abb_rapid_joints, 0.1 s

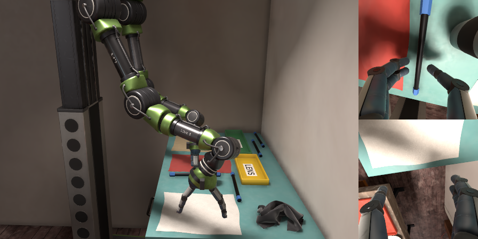R joints 27 24 55 -19 -115 -30, 469 -459 915, 0 0 -100, 100 0 0, 126, tips 0 -75 146, 12 74 147, -12 74 147. L joints -28 2 76 30 -62 113, 420 5 853, -1 14 -99, 10 -99 -14, 36, tips 0 27 145, 12 -26 147, -12 -26 147. Torso joints 826. Base. Camera 492 -1343 1491, -10 95 -28, 99 11 -1
T_ROB_R: MoveAbsJ [27.4,23.9,55.4,-19.0,-114.8,-29.9], vmax, fine, tool0;
T_ROB_R: g_MoveTo 126.1;
T_ROB_R: Set_thumb [0.0,-74.8,145.6];
T_ROB_R: Set_index [11.5,73.6,146.8];
T_ROB_R: Set_middle [-11.5,73.6,146.8];
T_ROB_L: MoveAbsJ [-27.9,2.1,75.6,29.8,-62.1,112.9], vmax, fine, tool0;
T_ROB_L: g_MoveTo 35.8;
T_ROB_L: Set_thumb [0.0,26.9,145.3];
T_ROB_L: Set_index [11.5,-26.0,146.6];
T_ROB_L: Set_middle [-11.5,-26.0,146.6];
Set_torso [825.7];
Set_base [0.0,0.0,0.0];

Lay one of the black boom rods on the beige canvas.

T_ROB_L: MoveAbsJ [-27.9,2.2,74.4,30.1,-61.3,112.3], vmax, fine, tool0;
T_ROB_L: g_MoveTo 35.5;
T_ROB_L: Set_thumb [0.0,26.0,145.3];
T_ROB_L: Set_index [11.5,-25.2,146.7];
T_ROB_L: Set_middle [-11.5,-25.2,146.7];
